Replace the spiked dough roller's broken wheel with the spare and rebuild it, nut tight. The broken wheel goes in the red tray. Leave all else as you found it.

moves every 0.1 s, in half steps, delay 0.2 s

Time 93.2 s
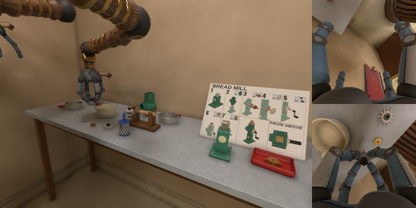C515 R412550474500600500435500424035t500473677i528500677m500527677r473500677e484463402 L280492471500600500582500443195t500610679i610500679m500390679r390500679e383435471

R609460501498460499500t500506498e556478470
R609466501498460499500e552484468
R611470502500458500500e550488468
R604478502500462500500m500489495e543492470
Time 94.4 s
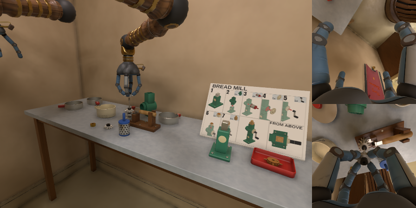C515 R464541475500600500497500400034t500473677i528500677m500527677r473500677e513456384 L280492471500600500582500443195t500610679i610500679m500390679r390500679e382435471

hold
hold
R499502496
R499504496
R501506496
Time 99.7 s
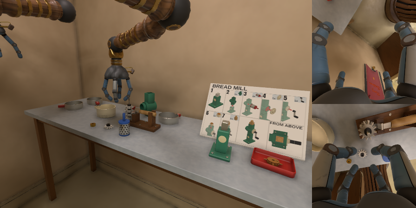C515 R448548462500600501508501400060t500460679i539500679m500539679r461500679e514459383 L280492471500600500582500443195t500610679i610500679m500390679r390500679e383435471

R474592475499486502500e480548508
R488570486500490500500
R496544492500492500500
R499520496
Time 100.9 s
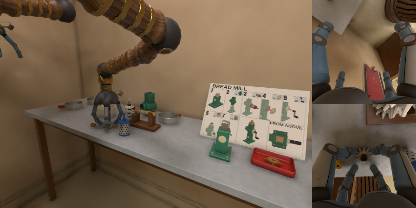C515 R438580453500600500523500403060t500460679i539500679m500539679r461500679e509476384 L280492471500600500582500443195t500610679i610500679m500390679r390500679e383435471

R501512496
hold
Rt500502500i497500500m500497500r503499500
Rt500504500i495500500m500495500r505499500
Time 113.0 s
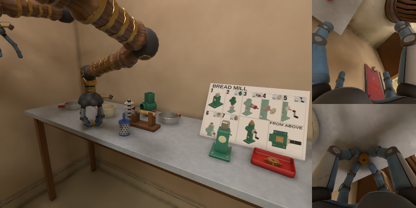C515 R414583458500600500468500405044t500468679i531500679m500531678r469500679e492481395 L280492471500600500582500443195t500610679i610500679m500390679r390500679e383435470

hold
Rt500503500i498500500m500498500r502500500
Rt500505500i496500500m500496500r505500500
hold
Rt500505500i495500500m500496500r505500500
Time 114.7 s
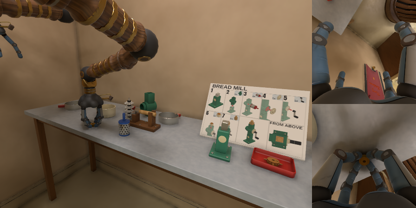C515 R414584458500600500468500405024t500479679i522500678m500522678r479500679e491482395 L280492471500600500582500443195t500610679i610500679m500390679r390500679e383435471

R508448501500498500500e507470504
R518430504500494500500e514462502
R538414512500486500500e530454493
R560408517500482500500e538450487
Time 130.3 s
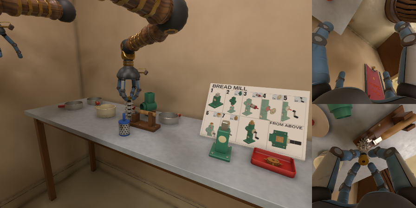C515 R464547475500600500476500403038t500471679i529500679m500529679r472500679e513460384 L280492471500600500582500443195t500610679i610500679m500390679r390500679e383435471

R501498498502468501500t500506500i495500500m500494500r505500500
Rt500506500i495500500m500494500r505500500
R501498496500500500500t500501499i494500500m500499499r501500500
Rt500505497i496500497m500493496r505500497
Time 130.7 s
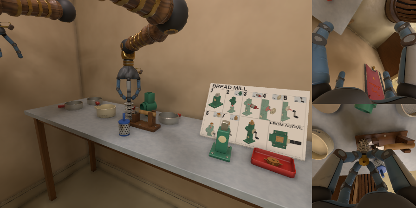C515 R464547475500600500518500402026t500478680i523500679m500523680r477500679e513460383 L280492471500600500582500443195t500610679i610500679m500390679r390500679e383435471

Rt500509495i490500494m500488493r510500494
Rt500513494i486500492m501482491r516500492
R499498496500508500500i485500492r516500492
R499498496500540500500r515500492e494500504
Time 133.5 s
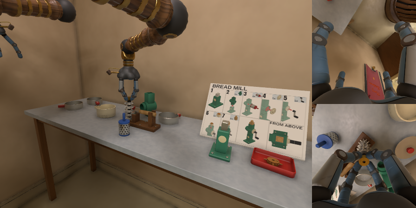C515 R464547475500600500565500576023t500479679i522500679m500522679r478500679e513464383 L280492471500600500582500443195t500610679i610500679m500390679r390500679e383435471

R501498496500592500500
R501498496500594500500e495508503
R501498496500594500500t500507497i492501496m499491496r508499496
R501498496502594501500t500501500i499500500m500499500r501500500e497504503
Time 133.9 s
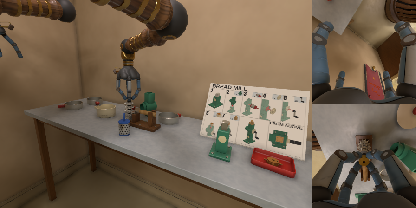C515 R464547475500600500599500514023t500479679i522500679m500522679r478500679e513465383 L280492471500600500582500443195t500610679i610500679m500390679r390500679e383435471

R499498496502576501500t500499500i501500500m500501500r499500500
R499498496500506500500t500498500i501500500m500501500r498500500
R501500496500436500500t500498499i502500499m499502499r498500499
R501500498500410500500t500498499i502500499m500502499r497500499e494498504
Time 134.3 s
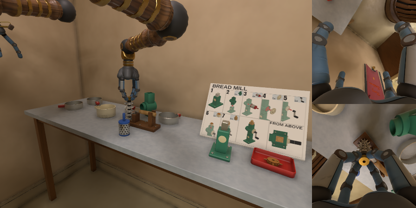C515 R464547475500600500591500458027t500477680i523500679m500524680r477500679e514465383 L280492471500600500582500443195t500610679i610500679m500390679r390500679e383435471

R501498498500406500500t500493499i507500499m500507499r493500500
R501496498500406500500i506500500m500505500r494500500e494492506
R499498496500406500500t500496500i504500501r497500501
R501498496500406500500e494498504
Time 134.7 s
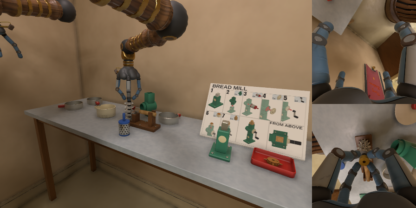C515 R464547475500600500597500524035t500472679i527500678m500527679r472500678e513465383 L280492471500600500582500443195t500610679i610500679m500390679r390500679e383435471

R501498496500406500500t500501500
R501498498500406500500e494496504
R499500497500408500500
R501498498500408500500e494498504
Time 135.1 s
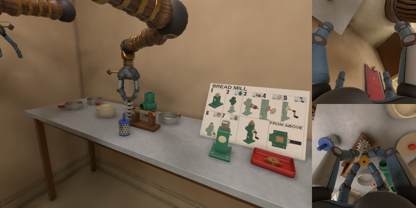C515 R464547475500600500564500577039t500470679i530500679m500529679r470500679e513464383 L280492471500600500582500443195t500610679i610500679m500390679r390500679e383435471

R501498496500406500500
R501496496500406500500e494494506
R499498497500406500500
R499498497502408501500
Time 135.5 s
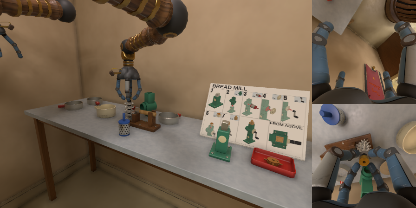C515 R464548475500600500488500599039t500471679i530500679m500529679r471500679e513463383 L280492471500600500582500443195t500610679i610500679m500390679r390500679e383435471

R499500496500408500500e494500504
R501496496500406500500
R501496498500406500500e494498504
R501500496500408500500
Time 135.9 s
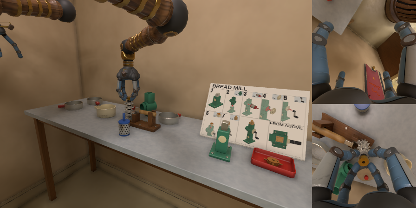C515 R464548475500600500431500573039t500471679i530500679m500529679r471500679e513462383 L280492471500600500582500443195t500610679i610500679m500390679r390500679e383435471

R501498496500408500500e494500504
R501498496500406500500
R501498498502406501500e494500506
R499500496502406501500
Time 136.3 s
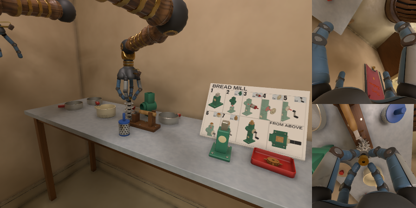C515 R464547475500600500400500500039t500471679i530500679m500529679r471500679e513461383 L280492471500600500582500443195t500610679i610500679m500390679r390500679e383435471

R499498496501406498500e494498504
R501498496500408500500
R501498498500408500500e494500504
R501498498502406501500
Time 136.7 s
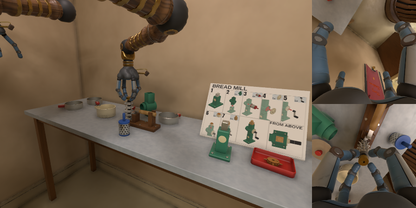C515 R464547475500600500425500433039t500471679i530500679m500529679r471500679e513461384 L280492471500600500582500443195t500610679i610500679m500390679r390500679e383435471

R499496497502406501500t500505500i494500500m500495500r506500500e497500503
R501498496500408500500
R501498496500418500500t500506500i494500500m500494500r506500500e494500504
R499498497500454500500t500506500i494500500m500494500r506500500
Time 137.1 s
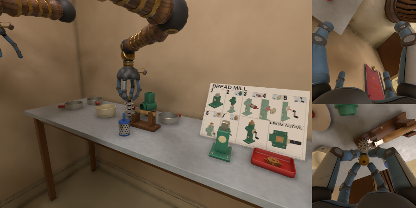C515 R464547475500600500488500401035t500473679i528500679m500528679r473500679e513460384 L280492471500600500582500443195t500610679i610500679m500390679r390500679e383435471

Rt500506500i494500500m500494500r506500500
R501498496t500501499i498500499m500499499r504500499
R501498496t500504497i493500496m500493496r506500496
R501500496502512501500t500508495i488500493m500488493r512500493
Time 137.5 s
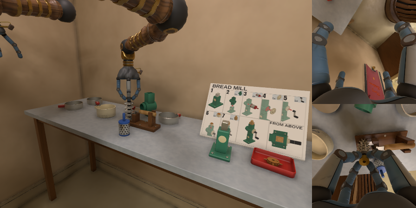C515 R464547475500600500518500402026t500478680i523500681m500523680r478500680e513460384 L280492471500600500582500443195t500610679i610500679m500390679r390500679e383435471

R501498498502548501500t500509496i486500493m500487494r513500493
R501496496500580500500t500507496i488500494m500489494r511500494e494504504
R499498496500592500500t500508496i487501494m500488494r512499494
R499498497500594500500t500509495i486501492m500486493r514499492e495504503
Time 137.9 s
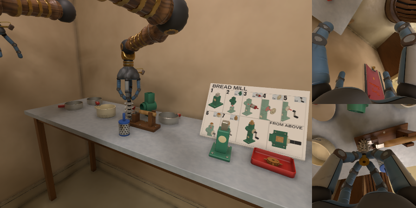C515 R464548475500600500492500400024t500478679i522500679m500522679r479501679e514461383 L280492471500600500582500443195t500610679i610500679m500390679r390500679e383435471

R499496497500594500500t500510495i484501491m499485492r515499492
R501496498500594500500e494500504
R501498496500594500500i484501492
R501496496500594500500
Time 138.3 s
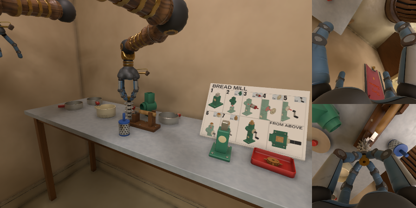C515 R464548475500600500428500430024t500479679i522500679m501522679r479501679e513461383 L280492471500600500582500443195t500610679i610500679m500390679r390500679e383435471

R499496496500594500500e495506503
R499498496500594500500
R501498496500594500500e494502504
R501498496500594500500
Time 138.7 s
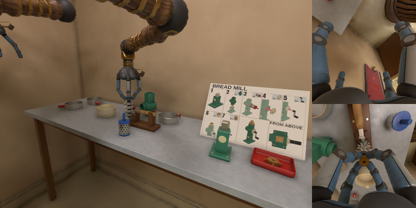C515 R464548475500600500400500496024t500478679i522500679m500522679r479500679e513461383 L280492471500600500582500443195t500610679i610500679m500390679r390500679e383435471

R501496498500592500500e495506503
R499498497499592502500e495506503
R499498496500594500500
R501496496500594500500e494504504
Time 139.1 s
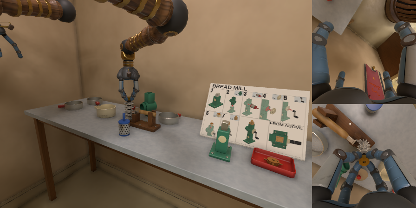C515 R464548475500600500422500563024t500478679i522499679m500522678r479500679e513462383 L280492471500600500582500443195t500610679i610500679m500390679r390500679e383435471

R501496498500594500500
R501496498500594500500e495508503
R499498496500594500500e494504504
R499496496502594501500i484502492m498486493r514498493
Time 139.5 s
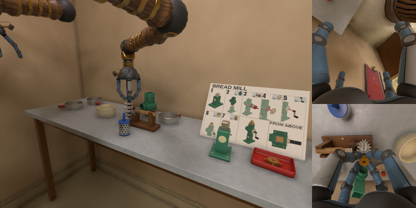C515 R464548475500600500475500597024t500478679i522499679m500522678r479500679e513463383 L280492471500600500582500443195t500610679i610500679m500390679r390500679e383435471

R499496497502594501500e497504501
R501496498500592500500
R501496496500592500500
R499498496500594500500e495508503
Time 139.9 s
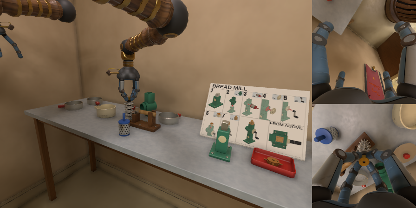C515 R464548475500600500553500585024t500478679i522500679m499522678r479500679e514463383 L280492471500600500582500443195t500610679i610500679m500390679r390500679e383435471

R501498496500594500500
R501496496502594501500e497506501
R499498496502594501500i485501492m500486493
R501498496500594500500t500505498i493501497m500493497r507500497e495508503
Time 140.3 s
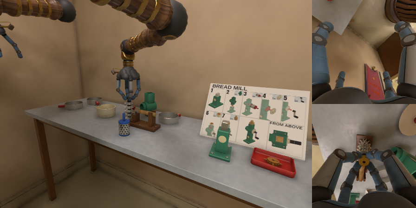C515 R464548475500600500593500537024t500478679i522500679m499522679r478500679e513465383 L280492471500600500582500443195t500610679i610500679m500390679r390500679e383435471

R501498496500594500500t500499500i500500501m499500500r500500501
R501498498500564500500i501500500m500501500r499500500e495504503
R499498497500490500500t500498500i501500500m500502500r498500500
R499498496500428500500t500498499i502500499m500502499r498500499e494496506
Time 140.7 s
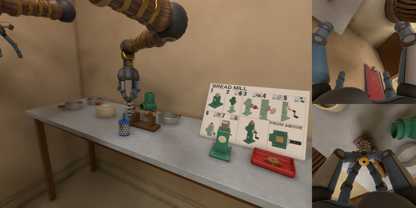C515 R464548475500600500592500460026t500477679i523500680m500523679r477500680e513466383 L280492471500600500582500443195t500610679i610500679m500390679r390500679e383435471

R501498496500406500500t500497499i503500499m500503499r497500499
R501498498502406501500t500495500i506500499m500506499r494500499e497498503
R499498497500406500500i505500500m500504501r495500500
R501498496500406500500i503500500e494496506
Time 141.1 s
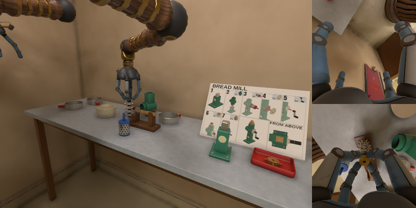C515 R464548475500600500600500510031t500475678i525500679m499526678r475500679e513465383 L280492471500600500582500443195t500610679i610500679m500390679r390500679e383435471

R501500496500406500500
R501498496500408500500m501500500e494498506
R501498496500408500500
R501498498500406500500e494496504
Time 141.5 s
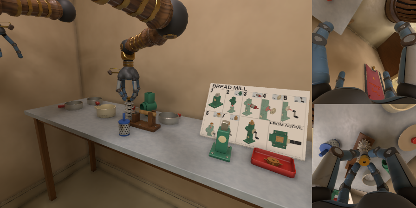C515 R464548475500600500568500573039t500471679i529500679m499529679r471500679e513464383 L280492471500600500582500443195t500610679i610500679m500390679r390500679e383435471

R501498498500406500500
R499498497500406500500e494496504
R499498496500406500500
R501496496500408500500
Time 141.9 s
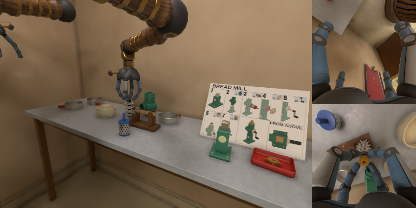C515 R464548475500600500502500600039t500471679i529500679m500529679r471500679e513463383 L280492471500600500582500443195t500610679i610500679m500390679r390500679e383435471

R501498496500408500500e494502504
R501500498500406500500
R501498498500406500500e494494504
R499498496500408500500
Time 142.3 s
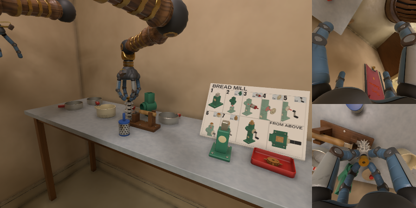C515 R464548475500600500435500576039t500471679i529500679m500529679r471500679e513463383 L280492471500600500582500443195t500610679i610500679m500390679r390500679e383435471

R499498496501408498500e494498504
R499500496500406500500
R501498498500406500500e495502503
R501498498502406501500
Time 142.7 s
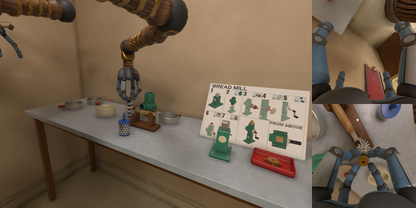C515 R464548475500600500401500514039t500471679i529500679m500529679r471500679e513461384 L280492471500600500582500443195t500610679i610500679m500390679r390500679e383435471

R501498496502406501500e496496505
R501500496500408500500
R501498498500408500500
R499496497500406500500e495500503
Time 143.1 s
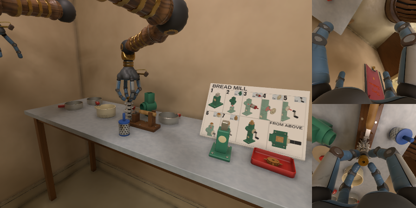C515 R464548475500600500412500452039t500471679i529500679m500529679r471500679e513461383 L280492471500600500582500443195t500610679i610500679m500390679r390500679e383435471

R499498496502406501500t500501500i499500500m500498500r501500500
R501498496502408501500t500505500i495500500m500495500r505500500e497500503
R501498496500408500500m500495500
R501498498500424500500t500505500i495500500m500494500r506500500
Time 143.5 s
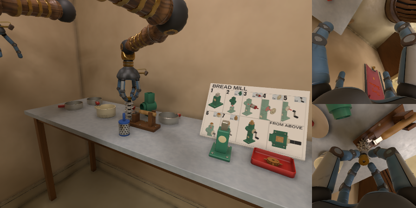C515 R464548475500600500474500403037t500471679i529500679m500528679r471500679e513461384 L280492471500600500582500443195t500610679i610500679m500390679r390500679e383435471

R501498498500462500500t500505500i495500500m500494500r506500500e495502503
Rt500505500i495500500m500494500r506500500
R499498496t500501499i499500499m500498499r502500499
Rt500504497i494500496m500493495r507500496
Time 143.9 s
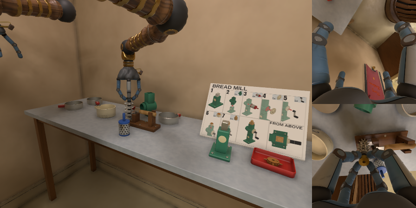C515 R464548475500600500518500402027t500477679i524500679m500523680r477500680e513461384 L280492471500600500582500443195t500610679i610500679m500390679r390500679e383435471

R501500496502518501500t500509495i487500493m500486492r513500493
R501498498502554501500t500514493i481500490m500480489r519500489e497500503
R501496498500582500500t500514493i481500490m499480489r519500489
R499496496500590500500
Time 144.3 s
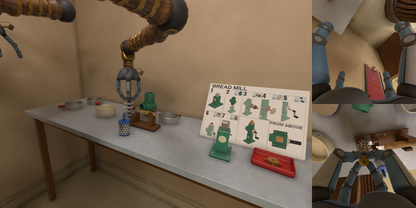C515 R464548475500600500506500400024t500478679i522500678m501522679r479500679e513461383 L280492471500600500582500443195t500610679i610500679m500390679r390500679e383435471

R499498496500590500500i481501490r518499490e494504504
R501498496500590500500
R501496496500590500500e494504504
R501496496500592500500
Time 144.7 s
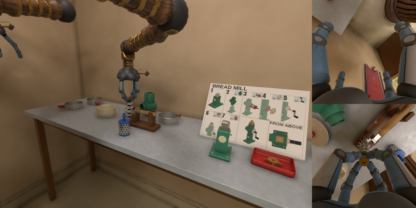C515 R464548475500600500441500419023t500478678i522500678m501521678r479501678e513461383 L280492471500600500582500443195t500610679i610500679m500390679r390500679e383435471

R501498498500592500500e491504508
R499498497500590500500
R499496496500590500500e494504504
R499498496500590500500
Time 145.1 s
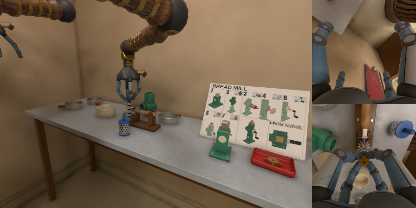C515 R464548475500600500403500477023t500478678i522500678m501521678r479501678e513461383 L280492471500600500582500443195t500610679i610500679m500390679r390500679e383435471

R501498498500590500500e495504503
R501498498500590500500
R501496496500592500500i481502490m498481490r518498490e494504504
R499496496499592502500
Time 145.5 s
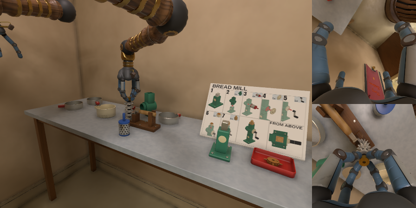C515 R464548475500600500410500545023t500478678i522500678m501521678r479501678e513462384 L280492471500600500582500443195t500610679i610500679m500390679r390500679e383435471

R501498496500590500500e495508503
R501498496500590500500
R501496496500590500500e494506504
R499496497500590500500
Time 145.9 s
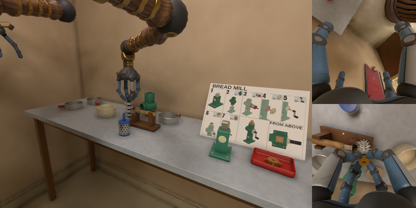C515 R464548475500600500461500592023t500478679i522500678m500521679r479500678e513463383 L280492471500600500582500443195t500610679i610500679m500390679r390500679e383435471

R499498497502590501500e497504501
R501498498502592501500
R501496496500592500500e494504504
R499496496500584500500
